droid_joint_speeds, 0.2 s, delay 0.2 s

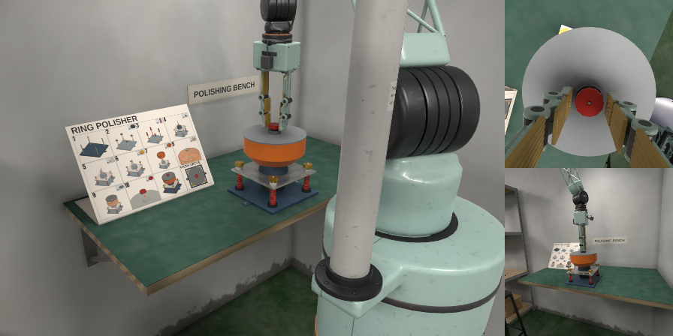R joints 26 32 119 0 29 52, 611 -280 257, 0 0 -100, -98 -21 0, 49. Torso joints 227. Base. Camera -265 608 625, 68 -62 -39, -67 -74 1

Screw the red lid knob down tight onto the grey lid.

[0.00, 0.01, -0.01, -0.01, 0.02, -1.56, 0.72, 0.000, 0.000, 0.000, 0.00]
